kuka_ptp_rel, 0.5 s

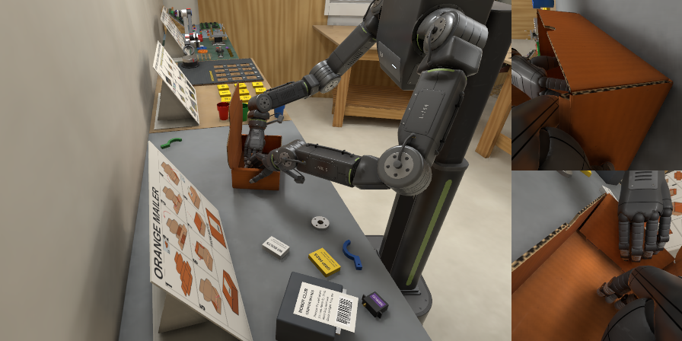R joints 32 15 -46 71 62 -61 -55, 497 -22 814, 1 1 -100, 16 99 1, 81, tips 12 -11 103, 18 89 104, 4 90 105, -11 90 102, -24 88 86. L joints 22 38 -53 95 41 -28 -61, 517 116 840, 70 7 -71, -3 100 7, 15, tips 13 -29 103, 18 -57 105, 3 -56 105, -11 -54 102, -23 -55 91. Torso joints 821. Base. Camera 496 975 1463, 1 -82 -57, -100 -1 -1

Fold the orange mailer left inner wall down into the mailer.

R: PTP_REL {A1 -0.03, A2 0.05, A3 0.02, A4 0.05, A5 0.03, A6 0.00, A7 -0.02}
L: PTP_REL {A1 -0.02, A2 -0.03, A3 0.02, A4 0.04, A5 -0.11, A6 -0.06, A7 0.07}
L: GRIP(0.0)
L: SET_thumb({thumb_x 1.7, thumb_y -20.0, thumb_z -10.0})
L: SET_index({index_x -0.7, index_y 11.8, index_z -3.3})
L: SET_middle({middle_x -0.1, middle_y 8.3, middle_z -3.4})
L: SET_ring({ring_x 0.0, ring_y 2.9, ring_z 0.0})
L: SET_little({little_x 0.0, little_y 3.6, little_z 0.0})
